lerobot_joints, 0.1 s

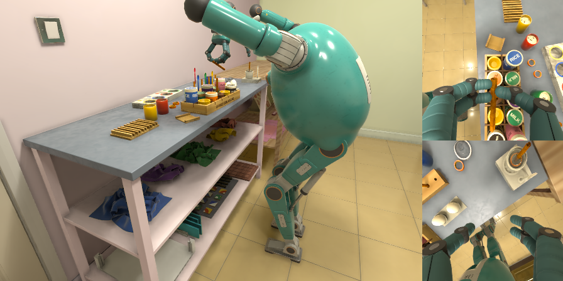R joints 70 100 -13 118 -66 112 -9, 373 -360 1044, -1 -2 -100, -55 -84 2, 61, tips 0 -40 145, 12 38 147, -12 38 147. L joints 135 58 -78 119 -66 115 82, 382 162 1046, 5 44 -90, 99 -13 0, 4, tips 0 13 130, 12 -9 131, -12 -8 131. Torso joints 398. Base. Camera -116 1144 1167, 43 -80 -41, -89 -46 -3
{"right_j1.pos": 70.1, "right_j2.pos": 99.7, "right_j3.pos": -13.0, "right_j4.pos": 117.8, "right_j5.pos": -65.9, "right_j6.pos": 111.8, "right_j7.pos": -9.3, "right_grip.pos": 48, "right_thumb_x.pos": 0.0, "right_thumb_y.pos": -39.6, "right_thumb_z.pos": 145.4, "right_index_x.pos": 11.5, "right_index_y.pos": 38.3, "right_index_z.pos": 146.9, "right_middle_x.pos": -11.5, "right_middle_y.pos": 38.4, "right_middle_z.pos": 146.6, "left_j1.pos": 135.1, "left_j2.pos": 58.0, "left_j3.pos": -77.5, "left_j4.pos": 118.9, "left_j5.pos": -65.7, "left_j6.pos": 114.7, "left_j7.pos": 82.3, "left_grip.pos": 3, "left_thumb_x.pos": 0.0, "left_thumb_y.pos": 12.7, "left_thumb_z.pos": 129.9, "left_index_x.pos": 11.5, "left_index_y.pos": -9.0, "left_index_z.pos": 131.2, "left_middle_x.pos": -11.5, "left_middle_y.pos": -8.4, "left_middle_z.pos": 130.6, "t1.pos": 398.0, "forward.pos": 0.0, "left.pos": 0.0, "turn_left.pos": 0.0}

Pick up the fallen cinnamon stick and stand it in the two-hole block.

{"right_j1.pos": 69.9, "right_j2.pos": 99.8, "right_j3.pos": -13.0, "right_j4.pos": 117.8, "right_j5.pos": -66.0, "right_j6.pos": 111.6, "right_j7.pos": -9.4, "right_grip.pos": 48, "right_thumb_x.pos": 0.0, "right_thumb_y.pos": -39.6, "right_thumb_z.pos": 145.4, "right_index_x.pos": 11.5, "right_index_y.pos": 38.6, "right_index_z.pos": 147.0, "right_middle_x.pos": -11.5, "right_middle_y.pos": 37.9, "right_middle_z.pos": 146.7, "left_j1.pos": 140.5, "left_j2.pos": 52.1, "left_j3.pos": -85.4, "left_j4.pos": 118.1, "left_j5.pos": -66.6, "left_j6.pos": 114.7, "left_j7.pos": 81.3, "left_grip.pos": 0, "left_thumb_x.pos": 0.0, "left_thumb_y.pos": 9.0, "left_thumb_z.pos": 127.5, "left_index_x.pos": 11.5, "left_index_y.pos": -8.9, "left_index_z.pos": 131.3, "left_middle_x.pos": -11.5, "left_middle_y.pos": -2.7, "left_middle_z.pos": 127.7, "t1.pos": 398.6, "forward.pos": 0.0, "left.pos": 0.0, "turn_left.pos": 0.0}
